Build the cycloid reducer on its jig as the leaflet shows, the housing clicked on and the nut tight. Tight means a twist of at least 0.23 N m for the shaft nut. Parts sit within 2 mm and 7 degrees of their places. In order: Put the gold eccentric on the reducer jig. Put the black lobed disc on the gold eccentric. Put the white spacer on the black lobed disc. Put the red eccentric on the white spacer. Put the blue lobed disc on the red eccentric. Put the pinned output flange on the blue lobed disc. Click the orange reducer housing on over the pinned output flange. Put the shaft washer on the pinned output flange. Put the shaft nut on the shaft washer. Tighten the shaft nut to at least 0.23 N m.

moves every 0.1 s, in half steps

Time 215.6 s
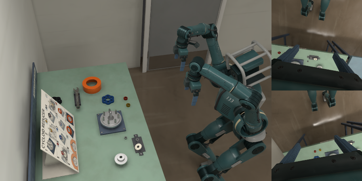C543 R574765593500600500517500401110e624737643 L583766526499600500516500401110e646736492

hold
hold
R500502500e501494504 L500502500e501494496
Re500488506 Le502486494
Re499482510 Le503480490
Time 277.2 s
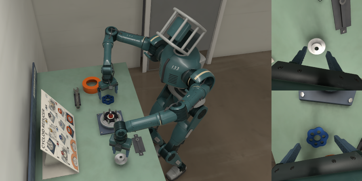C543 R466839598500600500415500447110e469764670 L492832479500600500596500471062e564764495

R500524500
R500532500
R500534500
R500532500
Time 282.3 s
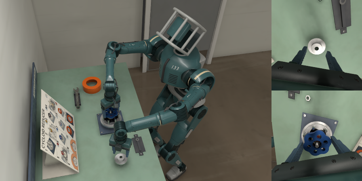C543 R474827547500600500422500437089e475761621 L491832479500600500596500471062e564764495

R500508500
R500508500
R502508501
R502510501
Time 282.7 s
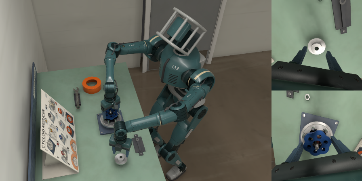C543 R474829547500600500422500437089e475763621 L491832479500600500596500471062e564764495

R499510502
R499510502
R500508500
R500506500
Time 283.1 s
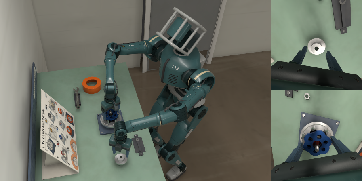C543 R474832547500600500422500437089e475764621 L492832479500600500596500471062e564764495

R501504498
R501500496
hold
R500500500
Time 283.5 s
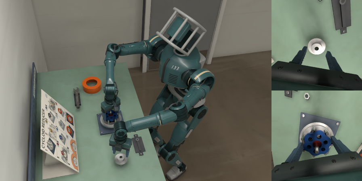C543 R474832547500600500422500437089e475764620 L492832479500600500596500471062e564764495

R500502500e501494503
R499506502e501496498
R500508500
R500508500
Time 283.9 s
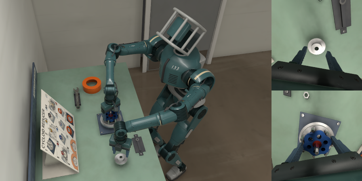C543 R474834547500600500422500437089e475764620 L492833479500600500596500471062e564764495

R502506501
hold
hold
hold
L498510499
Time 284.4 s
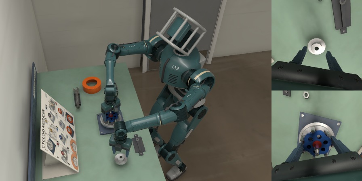C543 R474835547500600500422500437089e475764620 L492833479500600500596500471062e564764495

L499520497
R500500500 L499528497
L499530497
L499528497
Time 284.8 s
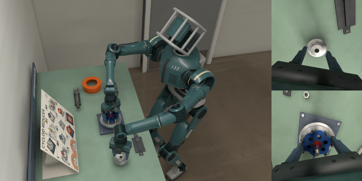C543 R474835547500600500422500437089e475764620 L491838478500600500596500471062e563767495

L500524500
L500516500
L500510500
L500506500498498499500
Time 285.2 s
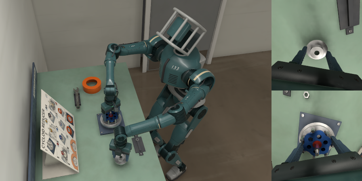C543 R474835547500600500422500437089e475764620 L491842478500600500596500471062e563769495

L500504500
hold
hold
R500502500500500500510 L500500500500500500460
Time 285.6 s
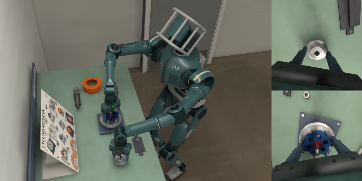C543 R474835547500600500422500437089e475764620 L491842478500600500596500472062e563769495

L500500500500500500460
L500500500500500500460
L500500500500500500460
L500500500500500500460
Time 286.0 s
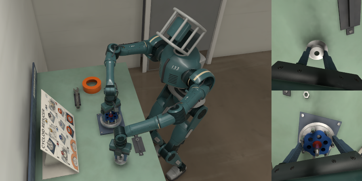C543 R474835547500600500422500437099e475764620 L491842478500600500596500472040e563769495

hold
R500496500 L500496500
R500482500 L501482503
R500460500 L497464508
R499436502 L492450526499494502500
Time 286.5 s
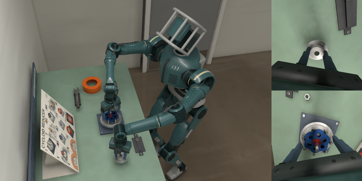C543 R474829547500600500422500437099e475763620 L491837479500600500596500472040e563768495

R496426509500500500460 L487444549499486502500
R484438535500500500460 L482444570500482500500
R470462562501498498460 L476446583501480498500
R458486585501498498460 L474450589500478500500e480458525
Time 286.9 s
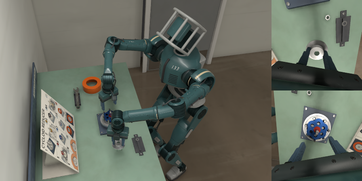C543 R470818556500600500423500437072e473757628 L487826494500600500599500485040e562760497

R453500596500498500468 L475454591500476500500
R452510600 L475456591500476500500
R453514599500498500500e485504594 L474456593502476501500
R453516599e492504591 L474456593502476501500
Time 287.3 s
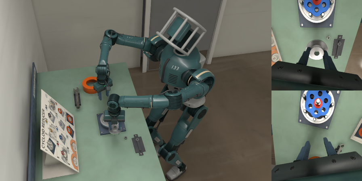C543 R460820577500600499424500435044e469757648 L482817514500600500600500503040e557753504

R453514599500498500500 L476456593500476500500
R453516599502496501500 L475456594500476500500
R450516599 L474460593500476500500
R453516599501498498500 L472468595500474500500
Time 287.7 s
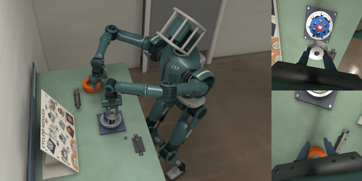C543 R450823598500600500425500434044e469760668 L477808534500600500598500521040e551747514

R453516599501498498500 L474480593500474500500
R453516599 L479510578500480500500
R451514597502498501500e522512568 L485540555500486500500e476510532
R455514592e524512562 L492550526
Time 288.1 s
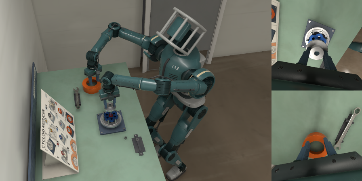C543 R440827619500600500426500433044e473764684 L473812549501600500594500534040e544748523

R460512581500498500500e521512551 L497538508
R469510564500498500500 L500520500
R478506543
R490504522 L501500498
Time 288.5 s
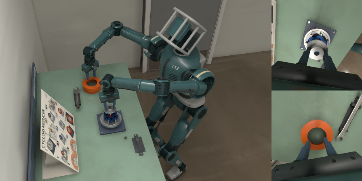C543 R435829631500600500427500432044e477766692 L473816549500600500594500534040e543750524

hold
hold
hold
hold
L503502499502500501500
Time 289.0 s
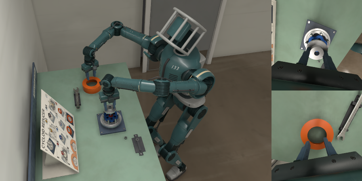C543 R435829631500600500427500432044e477766692 L473816549500600500594500534040e543750524

L504506501
L504508501
L502510501
L500510500
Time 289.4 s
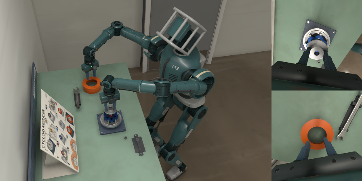C543 R435829631500600500427500432044e477766692 L473818549500600501594500534040e543750523

L500512500
L500510500
L500510500
L500510500
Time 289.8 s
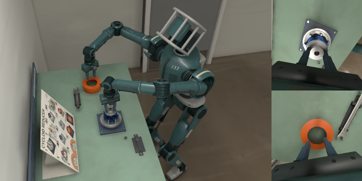C543 R435829631500600500427500432044e477766692 L473821549500600501594500534040e543751522

L500512500
L500512500
L500510500
L500510500
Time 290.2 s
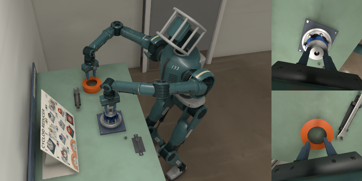C543 R435829631500600500427500432044e477766692 L473823549500600501594500534040e543753522

L500510500
L500510500
L500510500
L500512500
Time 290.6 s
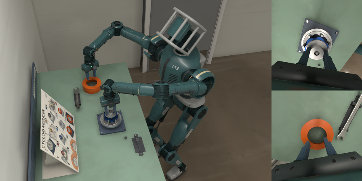C543 R435829631500600500427500432044e477766692 L473825549500600501594500534040e542754522

L500512500
L500510500
L500510500
L500510500
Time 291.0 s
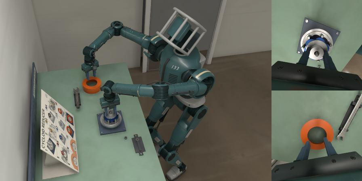C543 R435829631500600500427500432044e477766692 L473828549500600501594500534040e542755522

L500506500
L500502500
hold
hold
R498512499
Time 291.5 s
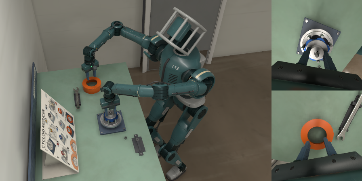C543 R435829631500600500427500432044e477766692 L473829549500600501594500534040e542755522

R499524497
R499534497500498500500
R499538497
R498536499
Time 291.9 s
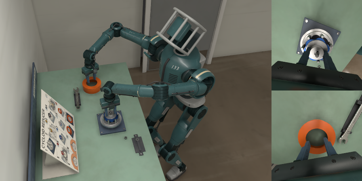C543 R434836631500600500427500431044e476768692 L473829549500600501594500534040e542755522

R498532499
R498522499
R500514500500500500526
R500506500
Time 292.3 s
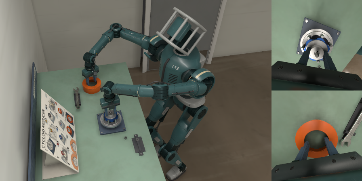C543 R434840631500600500427500431054e476770691 L473829549500600501594500534040e542755522

R500504500
hold
L500502500500500500511
hold
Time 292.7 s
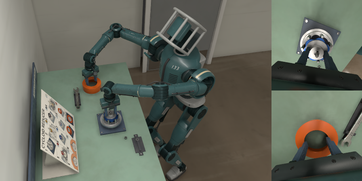C543 R434840631500600500427500431060e476770691 L473829549500600501594500534048e542755522

hold
hold
R500500500 L500498500
R501482498 L499484502
R502460497 L501466498
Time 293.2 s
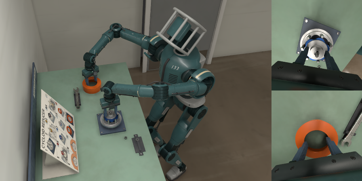C543 R434840631500600500427501431060e476770691 L473828549500600501594500534051e542755522

R504430486 L516450491
R512416475e499466490 L534446482500502500485
R524418453e494462477 L554458469500504500500
R534430436 L571476459500506500500
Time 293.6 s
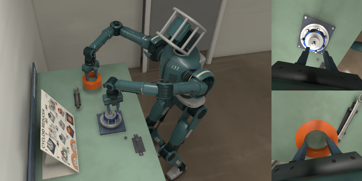C543 R437825625500600500427500431060e475764689 L480818545500600500595500532040e548748516

R541446417 L582488449500506500500e570468439
R546460406 L588494448501506498500e575472442
R548470400 L588498448501506498500
R549476398 L588500448
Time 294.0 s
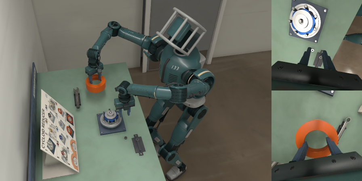C543 R446816606500600500427500431060e471758676 L497816534499600500596500528036e564742504

R550480396 L589500447498504499500
R552482398 L588500448498506499500
R551480399e498476410 L582500454501506498500
R551480399 L573500460501506498500
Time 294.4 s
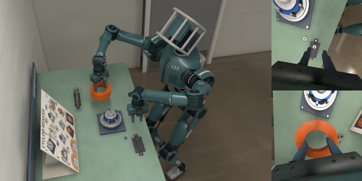C543 R456812584500600500427500432060e469754658 L515816523499600500597501525036e582742493

R550480396 L556500467e558502481
R550484396 L536500478
R549486398 L518500491
R549492403
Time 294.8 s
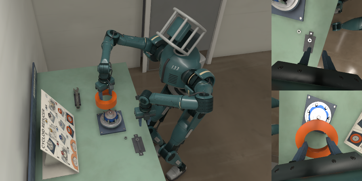C543 R466809562500600500427500432060e472752637 L524816518500600500597500523036e592743490

R541514417
R531538439 L500500500
R514548468
R504540491
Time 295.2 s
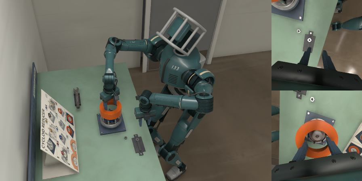C543 R473816548500600500427500432060e476755623 L524816518500600500597500523036e592743490

R499522502
hold
L500500500
hold
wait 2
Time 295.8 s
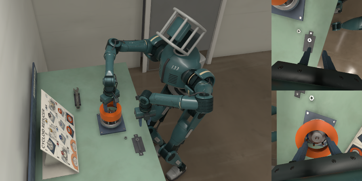C543 R473819549500600500427500431060e475757623 L524816518500600500597500523036e592743490

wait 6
R500498500
R498502499
R498506499
R500508500
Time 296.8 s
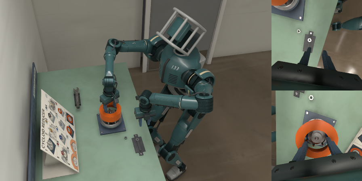C543 R473820548500600500427500431060e475757623 L524816518500600500597500523036e592743490

R500508500
R500508500
R500508500
R502510501
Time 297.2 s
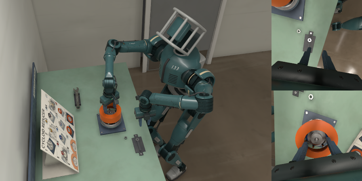C543 R473822548500600500427500431060e475759623 L524816518500600500597500523036e592743490

R502510501
R500508500
R500508500e501498498
R500508500e501498498
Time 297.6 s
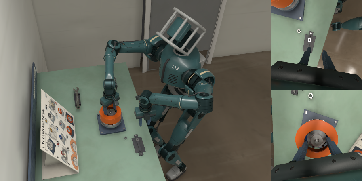C543 R473825549500600500427500431060e475759623 L524816518500600500597500523036e592743490

R501508498e501500498
R500508500
R500508500
R500508500
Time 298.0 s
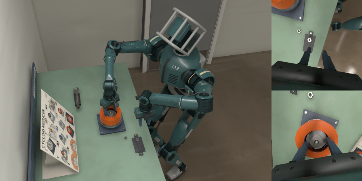C543 R473827548500600500427500431060e475760622 L524816518500600500597500523036e592743490

R502510501
R502510501
R500508500
R500508500
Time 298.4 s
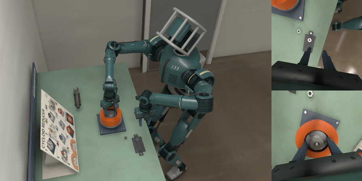C543 R473829548500600500427500431060e474761622 L524816518500600500597500523036e592743490

R500508500
R500514500
R500518500
R500524500
R500528500
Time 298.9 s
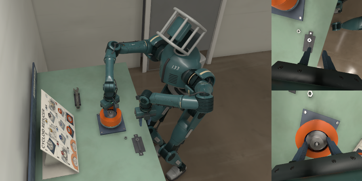C543 R473830548500600500427500431060e474762622 L524816518500600500597500523036e592743490

R500534500
R500536500
hold
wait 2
R500524500
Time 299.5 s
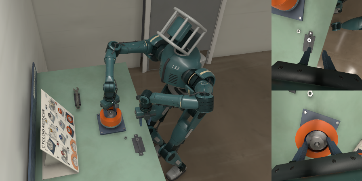C543 R473830549500600500427500431060e475762622 L524816519500600500597500523036e592743490

R500512500
R500500500
R500490500
R500486500
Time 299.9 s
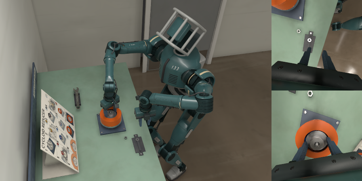C543 R473830548500600500427500431060e474762622 L524816518500600500597500523036e592743490

hold
hold
hold
R500486500500500500490
R500486500500500500490
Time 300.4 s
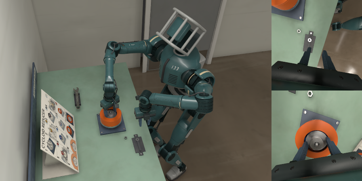C543 R473829548500600500427500431053e474762622 L524816518500600500597500523036e592743490

R500486500501500498494
R502498504501500498504
R502496501 L497508498
R500476500 L489520495
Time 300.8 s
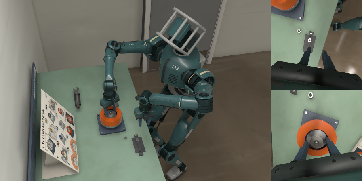C543 R473826548500600500427500431054e475761622 L523817518500600500597500523036e591743490

R502454511 L480534494500502500500
R507440529 L472550491
R511446556 L469562489
R516464583 L471564490
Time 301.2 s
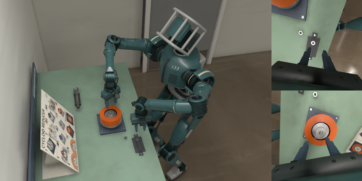C543 R475815556500600500427500431054e473755629 L517828516500600500597500522036e585747490

R520482603e482474599 L478556493e467520502
R523492612 L488542497
R524498615 L495524497
R524502615 L498510499
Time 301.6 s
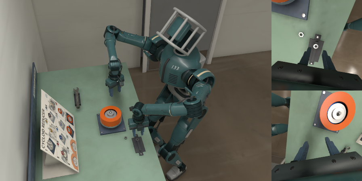C543 R480813580500600499427500431054e470751651 L515836515500600500597500522036e580751490

R523502612
R522502607503500499500
R517502589
R514502565
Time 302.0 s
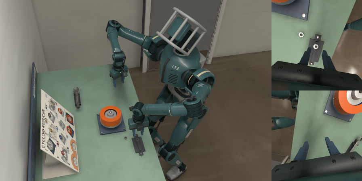C543 R484813600500600500427500431054e472753672 L515836515500600500597500522036e580751490

R508502539
R503500517
hold
hold
hold
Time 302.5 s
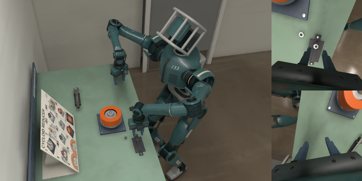C543 R485813603500600500427500431054e473754677 L515836515500600500597500522036e580751490

L498512499
L497524498e493522496
Re503494499 L498534496498500499500e494534491
L499536497
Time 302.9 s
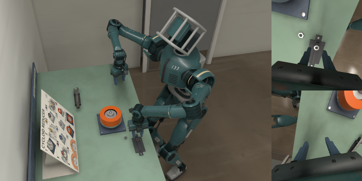C543 R485813603500600500427501431054e473754677 L514840515500600500597500522036e579755489

L499534497
L498528499
L500520500
L500514500
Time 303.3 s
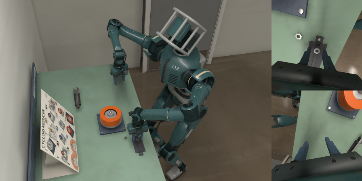C543 R485813603500600500427501431054e473753677 L514846515500600500597500522036e577759489

hold
L500504500
hold
L500500500500500500464
